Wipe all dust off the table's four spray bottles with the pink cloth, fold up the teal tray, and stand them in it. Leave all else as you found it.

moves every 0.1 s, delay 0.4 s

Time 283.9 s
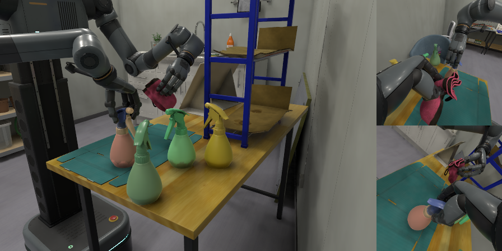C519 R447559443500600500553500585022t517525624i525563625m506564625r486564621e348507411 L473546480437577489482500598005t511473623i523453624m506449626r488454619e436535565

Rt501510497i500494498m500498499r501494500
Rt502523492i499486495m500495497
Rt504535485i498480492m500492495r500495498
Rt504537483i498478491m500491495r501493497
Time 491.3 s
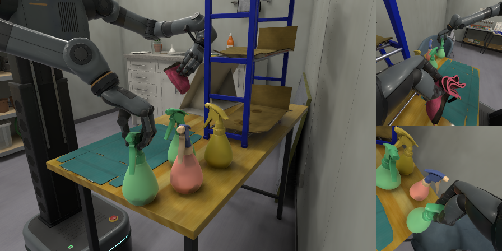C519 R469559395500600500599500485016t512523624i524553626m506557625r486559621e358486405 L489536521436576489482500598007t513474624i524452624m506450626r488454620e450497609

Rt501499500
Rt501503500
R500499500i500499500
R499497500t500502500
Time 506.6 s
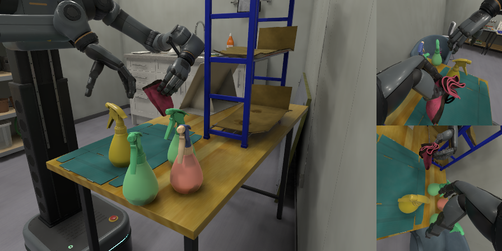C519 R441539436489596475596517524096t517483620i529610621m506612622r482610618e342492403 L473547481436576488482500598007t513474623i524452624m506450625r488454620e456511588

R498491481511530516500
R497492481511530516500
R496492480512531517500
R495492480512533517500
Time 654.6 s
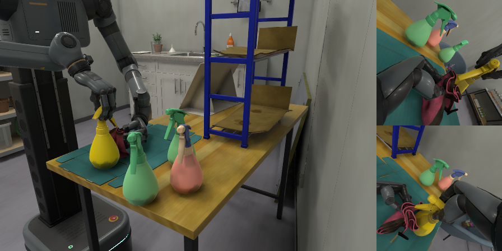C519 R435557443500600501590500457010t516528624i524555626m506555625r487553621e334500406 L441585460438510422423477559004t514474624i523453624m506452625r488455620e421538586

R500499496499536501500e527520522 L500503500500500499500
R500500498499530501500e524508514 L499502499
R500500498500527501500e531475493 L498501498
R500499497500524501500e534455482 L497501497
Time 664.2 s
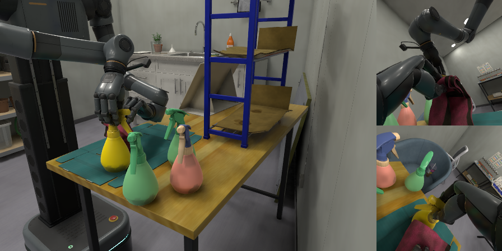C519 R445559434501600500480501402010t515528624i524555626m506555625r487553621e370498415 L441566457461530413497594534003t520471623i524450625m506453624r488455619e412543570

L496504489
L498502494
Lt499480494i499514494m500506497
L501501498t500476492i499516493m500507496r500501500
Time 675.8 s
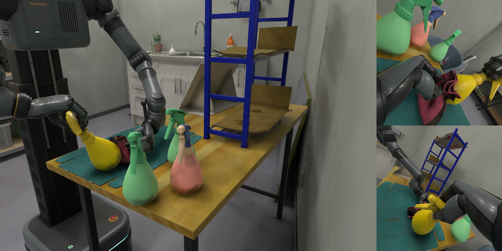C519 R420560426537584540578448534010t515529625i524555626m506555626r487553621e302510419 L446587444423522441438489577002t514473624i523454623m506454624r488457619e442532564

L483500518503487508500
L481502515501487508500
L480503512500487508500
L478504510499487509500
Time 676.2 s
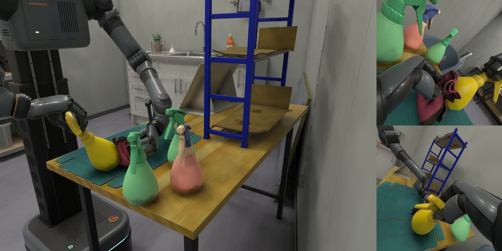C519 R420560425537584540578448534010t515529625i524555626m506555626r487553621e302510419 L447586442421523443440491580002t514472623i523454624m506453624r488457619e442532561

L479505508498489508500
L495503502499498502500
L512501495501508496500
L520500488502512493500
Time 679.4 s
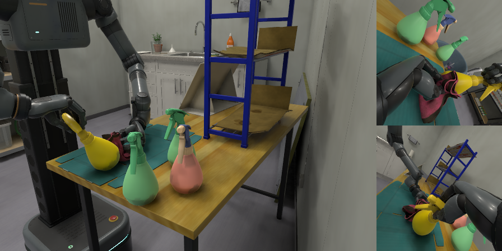C519 R416560427537584540559445560010t515529625i524555626m506556626r487554621e307513419 L439586453437512424423478560003t514472623i524452624m506452625r488455619e430536581

R490503503485464484500e521496491 L480501522500499501500
R491502504485466485500e517494491 L481500519
R492501503488472488500 L483501506
R495501502492479491500 L486502493
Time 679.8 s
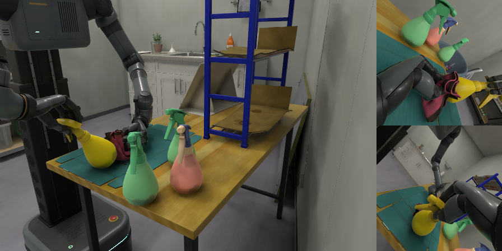C519 R411562429538584540507454589010t515529625i524555626m506556626r487554621e315514417 L439586458437512424423478560004t514472623i524452624m506452624r488455620e427535587

R498502501495489495500 L489502487
R500503500 L491502488t505480494i499511495m500506497
R500503501500499500500 L492501491t504482496i499510496
L494501493
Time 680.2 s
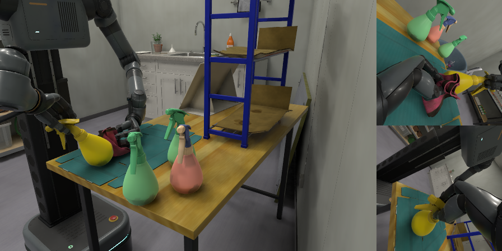C519 R408563430537584540459476588010t515529625i524555626m506556626r487554621e321513414 L431587463437511423423478559004t514472623i524452624m506452624r488455620e423535590

hold
L498500497t505478493i499511495m500506497
Lt505474491i499513494m500507496
Lt506471490i499515493m500508496r500501500
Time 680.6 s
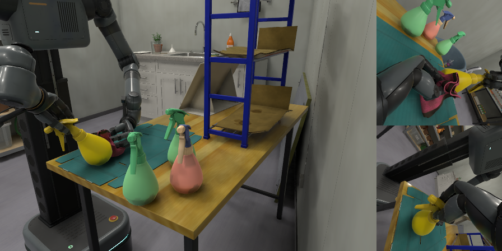C519 R407563430537584540452480586010t515529625i524555626m506556626r487554621e321513414 L427587459437511423423478560004t514473623i523453624m506452624r488455620e423536588

R501503501 Lt507466487i499517491m500510495
L497501498499499501500t507463484i498519489m500511494r500502499
L497501499i498519490
L504500497501504498500
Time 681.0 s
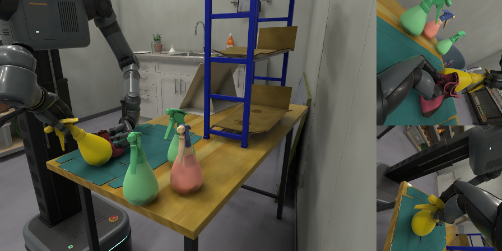C519 R407563430537584540452480586010t515529625i524555626m506556626r487554621e321513414 L427587459437511423423478559003t514473623i523453624m506453624r488455619e423536588

L514498492502510494500t507464485
L518498487501512493500
L517499483500512493500
L514499481499513492500
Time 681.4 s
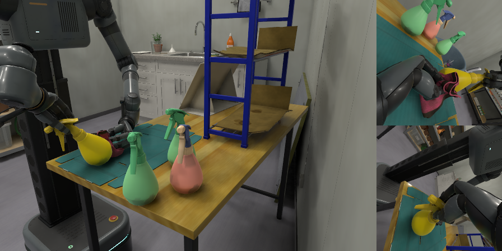C519 R407563430537584540452480586010t515529625i524555626m506556626r487554621e321513414 L427588459438510423423478559002t514472623i523453624m506453624r488457619e423537587

L512499479498513492500
Rt503541481i498472486m500485492 L510500478497513493500
L508500479497511494500
L502497493499502498500
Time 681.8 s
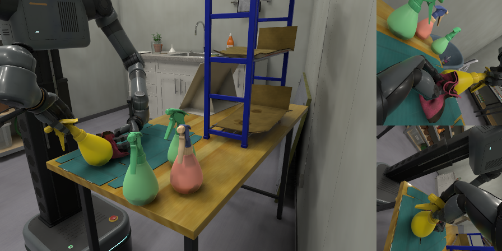C519 R407563430537584540453480586010t516529625i524556626m506555626r487553621e321513414 L432587455428517433431483570002t514472623i523454624m506453624r488457619e431535581

L494495508503493503500
Rt501540482i498470486m500484492r500498499 L487497515504488507500
L484498516502487508500
L483501515501487508500
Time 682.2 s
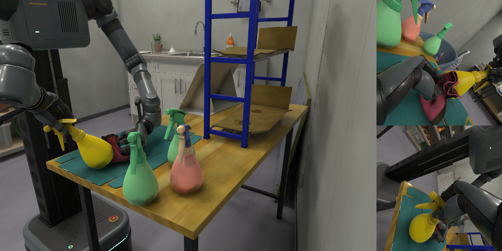C519 R407563429537584539454480586010t518530624i524558627m506555626r487552620e321512414 L437588449419523446443493582002t515473624i523454623m506454624r488457619e435536569

Ri498473487r501493497 L483502512500487508500
L480503510499487508500
L482504508498489507500
Rt507540482r501492497 L497502502499498501500t506466487i499518491m500510495
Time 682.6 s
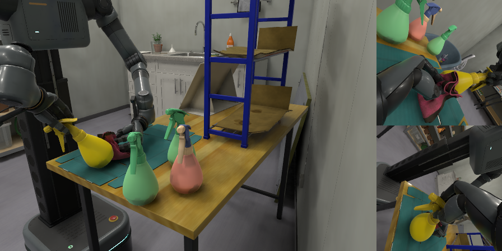C519 R407563430537584539453480586010t514530624i524556626m506557626r487556622e321513414 L433586454427518434432484571002t514472623i523454623m506453624r488457619e431535582

L513501495501508495500t505474491i499514494m500507496r500499501
L519500489502512493500t505481495i499510496m500506497r500498501
L517499485501513493500
L514499483499513493500t505476493i499511495
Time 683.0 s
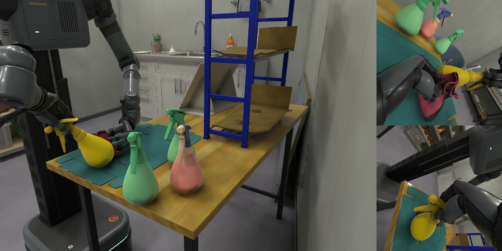C519 R407563430537584540453480586010t513529624i524556626m506557626r487557622e321513414 L426587457437511423423478560002t514472623i523453624m506453625r488457619e422537587

L511500480498513492500t505472491i499513494m500507496
L509500478497513493500t506468488i499515492m500508495r500501500
L507500479496511494500t506465487i499516492m500509495
L501498493499502499500t507462484i499518490m500509494r500502499
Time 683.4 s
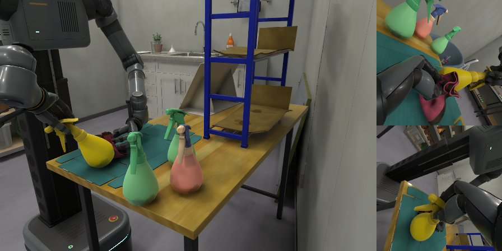C519 R408563430537584540453480586010t515529624i524556626m506556626r487554621e321513414 L433588454426519435433484572003t514474624i523454623m506453624r488455619e431536578

Ri498471486r500498499 L494496507503492503500
L487497515504488506500
L484498516502487508500
L483501514501487508500
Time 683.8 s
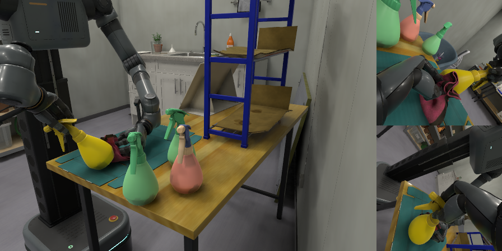C519 R407563429538584539454481587010t517529624i524557626m506554626r487552621e320512414 L437588448419523446444493582003t514474624i523455623m506454624r488456620e433536568

Ri498473487m500484491r501493497 L482502512500487508500
L482502510499488507500
L485502508499490506500t506466487i499518491m500510495
L491502504t505474491i499514493m500508496r500499501
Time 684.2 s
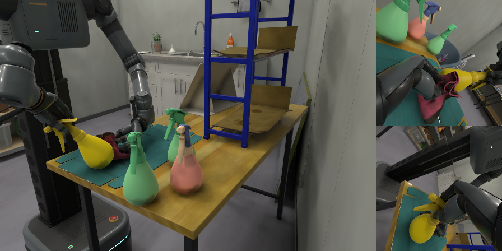C519 R407563430538584539453481586010t515529624i524556626m506556626r487555622e320512414 L433587453425519436434485573003t514473623i523454623m506453624r488457619e431536578

L497501501t504481495i499509496m500505498r500498501
Lt504482495r500498501
hold
hold
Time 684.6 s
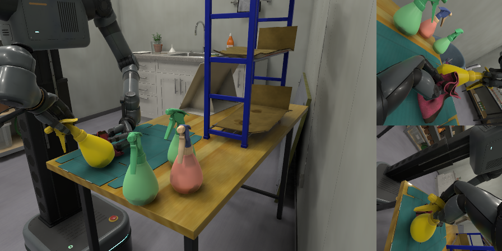C519 R407563430537584540453480586010t514529624i524556626m506556626r487555622e321513414 L426587457437512423423478560003t514472623i523453624m506453625r488457619e421538586

Re502496497
Re502486490
Re503477485
Re505474485
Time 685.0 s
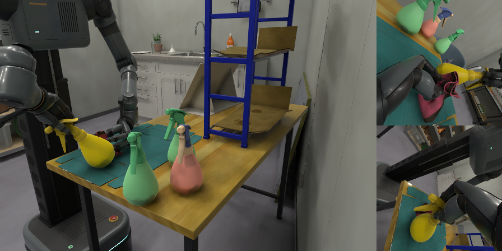C519 R407563430537584540453480586010t514529624i524556626m506556626r487555622e321513414 L426587457437511423423478560004t514473623i523453624m506452625r488456619e420538586

Re506474486
Re508475487
Re509476489
R501500501e509478491 L502499502
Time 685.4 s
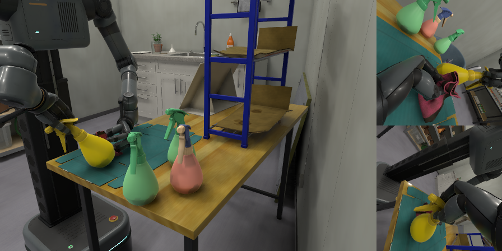C519 R407563430537584540453480586010t514529624i524556626m506556626r487555622e321507411 L426588457437511423423478560004t514473623i523453624m506452625r488456620e421538586

R502497503499500503500 L505498506
R505493507496500505500 L509497511
R511490513493500508500t507541483m500483491 L513495516
R516488518489499511500 L516495520
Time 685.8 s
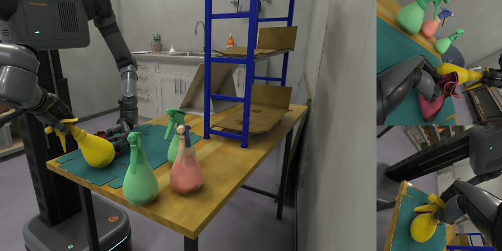C519 R407563430537584540453480586010t514529624i524556626m506556626r487555622e325493404 L426587457437511423423478560004t514473623i523453624m506452625r488456620e420538587

R522488523486499514500 L517495521499500501500
R525489526484500515500 L514495517
R525490526484500514500 L508497510
R522491524486503513500e539495503 L504499505500500500500
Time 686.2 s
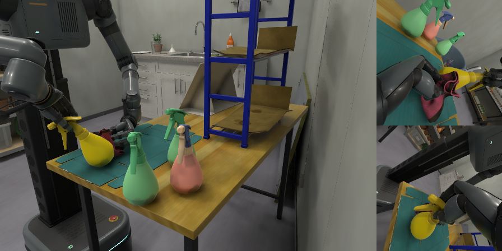C519 R410561433530590532455483588010t514528624i524555626m506555626r487555622e330491403 L430586462437512423423478560004t514473623i523453624m506452625r488455620e421536592

R518493519490513511500e526495503 L502499503
R514495514493526508500e506496500 L502499503
R508497509497539504500e482497496
R505498504499547501500e467495494
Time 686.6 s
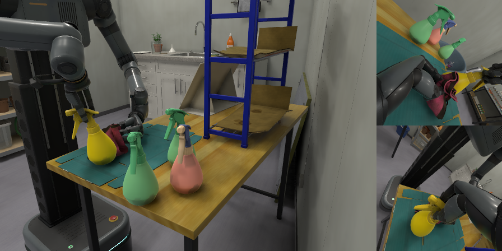C519 R419558442511599513457493590010t514528625i524554626m506555626r487554621e343491403 L435584468437511423423478560004t514473623i523453624m506452625r488455620e419535595

R505499501500550500500t507543481i498476488e463492494
R507499501500550499500
R508499501500547499500
R508499501500543499500e478496500
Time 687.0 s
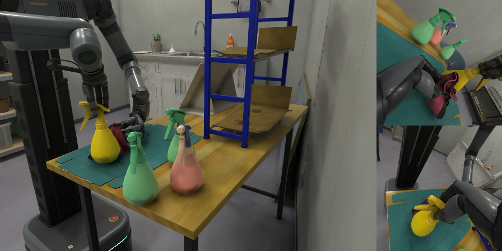C519 R425556449499600500492500600010t514527625i524554626m506555626r487553621e347489403 L436584469437511423423478560004t514473623i523453624m506452625r488455620e419534595

R508499500500543499500
R509498500500544499500
R509499499499546499500
R510499497498548499500
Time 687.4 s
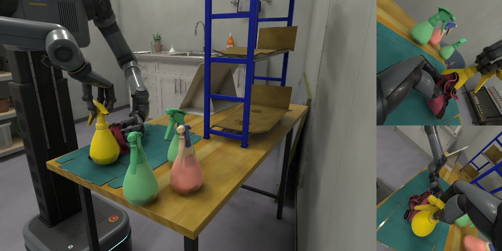C519 R428556449498600500560501580010t514528625i524554626m506555626r487553621e334486401 L436584469437511423423478560004t514473623i523453624m506452625r488455620e419534595

R511499495498550500500
R511499494499551500500
R511499492499552500500
R510499491498552500500e535535524
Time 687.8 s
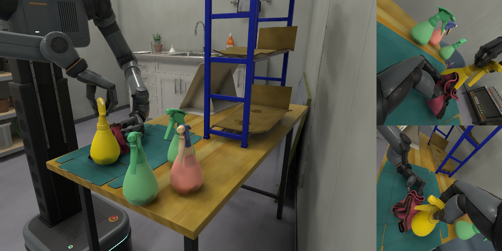C519 R432556449499600501598501518010t514527625i524554626m506555626r487553621e328499406 L436584469437511423423478560004t514473623i523453624m506452625r488455620e419534595

R508499490498551501500e540529526
R507499490498550501500e541526530
R505500491498544502500e536520529
R502499493498533502500e527513523
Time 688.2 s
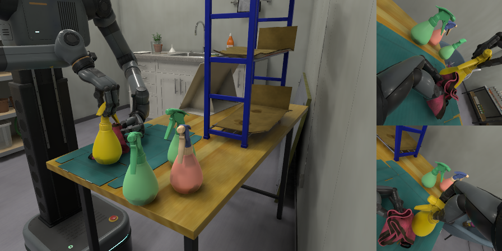C519 R437556446500600502584501445010t514527625i524554626m506555626r487553621e338516415 L436584469437511423423478560004t514473623i523453624m506452625r488455620e419534595

R502499496499524501500t508543481m500484491e524494503
R502500496500522501500e530461475
R501500494500522501500e534443466
R500498492500524501500e532446476
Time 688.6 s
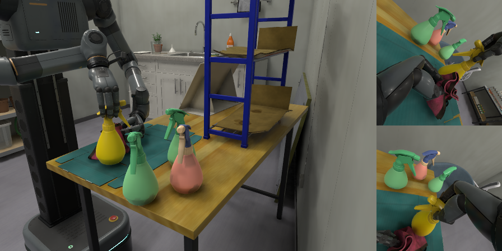C519 R440556443500600501531501405010t514527625i524554626m506555626r487553621e353525427 L436584469437511423423478560004t514473623i523453624m506452625r488455620e419534595

R500498494500523501500e528459489
R500497496500515501500e517476496 L500499501
R499498499e506492499
R498499500501501501500e502498500
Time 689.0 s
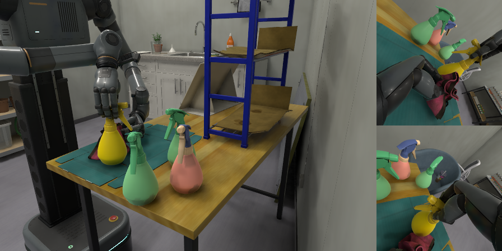C519 R441556441501600501498501400010t515527625i524554626m506554626r487553621e366506417 L436584469437511423423478560004t514473623i523453624m506452625r488455620e419534595

hold
hold
hold
R499502500 L504501497
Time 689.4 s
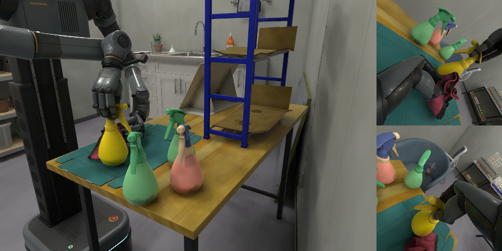C519 R441556439500600500480500402010t515527625i524554626m506554626r487553621e370500416 L436584469437511423423478560004t514473623i523453624m506452625r488455620e419534595

R497505497502500498500 L507501493
R493505492505500496500 L508501491
R488502487508500493500t508543481r500496499 L508502491e509501491
R482501481511500490500 L508501491
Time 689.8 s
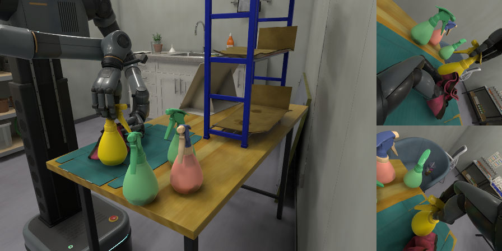C519 R441556439500600501480501402010t515527625i524554626m506554626r487553621e370500416 L436584469437511423423478560004t514473623i523453624m506452625r488455620e419534595

R477501477514500487500 L508501492
R474503474516501485500 L508502492
R474505474517501485500e433485487 L509502492
R478507477515500487500 L510502491
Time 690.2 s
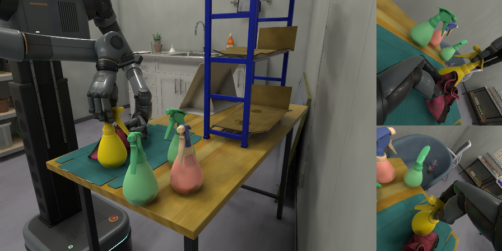C519 R438558436508599509481511402010t515527625i524554626m506554626r487553621e357500410 L440585465437510423423478560004t514473623i523453624m506452625r488455620e423535591

R483507483511500490500r500495498 L507502491
R489506489507500493500 L498502487
R494505494504500496500 L488502482
R496503497502500498500 L485502481
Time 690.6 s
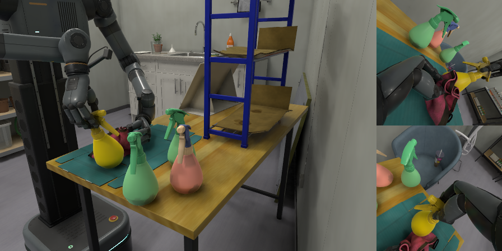C519 R429559427526592529484534407010t515527625i524554626m506554625r487553622e336497404 L443585462437510423423478560004t514473623i523453624m506452625r488455620e424536587

L487503484
L490502488
L493501492
L495500495t504480494i499510495m500505497
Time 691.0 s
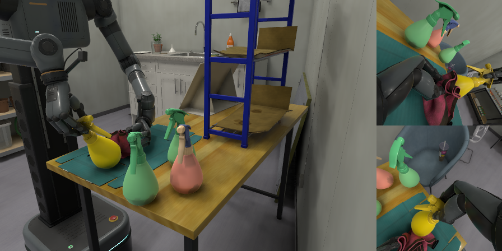C519 R425561422536584540489546412010t515527625i524554626m506554625r487552621e322493404 L442586456437510423423478560004t514473623i523453624m506452625r488455620e425537582

Lt505476492i499512494m500506496
L497499496500500500500t505473491i499514493m500507496r500501500
R501503501 Lt506470489i499516492m500509495r500501499
Lt506467487i499518491r500502499
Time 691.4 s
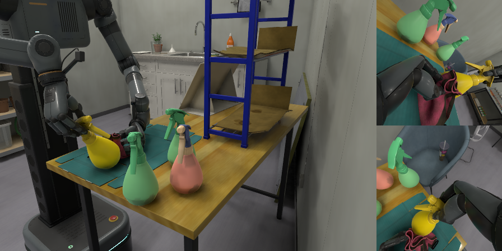C519 R424561421537584540490547412010t515527625i524554626m506554625r487552621e321492404 L438587451437511423423478560003t514473623i523453624m506453625r488455620e425539579

Lt507464485i498520490m500511494
L496500498499499501500
L491502499499496503500
L492502500499497502500
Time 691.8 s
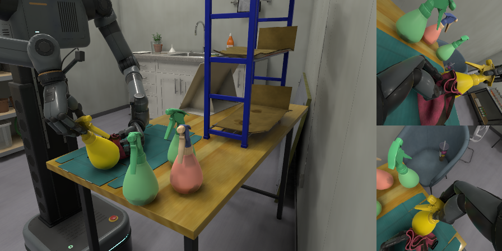C519 R424561421537584540490546412010t515527625i524554626m506554625r487552621e322492404 L438587451437511423423478560003t514472623i523453624m506453624r488456620e425538579

L504499498500504498500
L515497494502510495500
L519497488502512493500
L512498489501509495500
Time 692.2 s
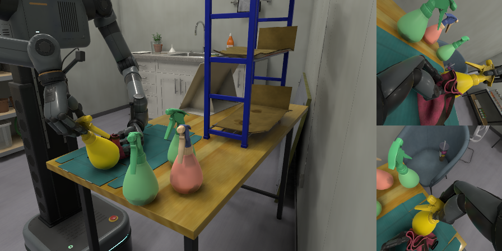C519 R424561421537584540490546412010t515527625i524554626m506554625r487552621e322492404 L437588451439510421422477558002t514472623i523454623m506453624r488457619e423539579

L495499497500499501500
L484500506499490505500
L478502509498487507500
L484503506498491505500
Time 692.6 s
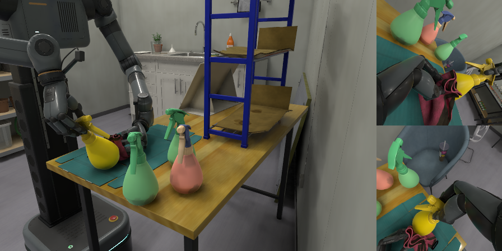C519 R424561421537584540490546412010t515527625i524554626m506554625r487551621e321492404 L442587449431515430428481567002t514473623i523454623m506453624r488457619e430537574

L500502500500501500500
L513499494502509496500
L519498489502512493500
Rm500486493 L512498489501509495500
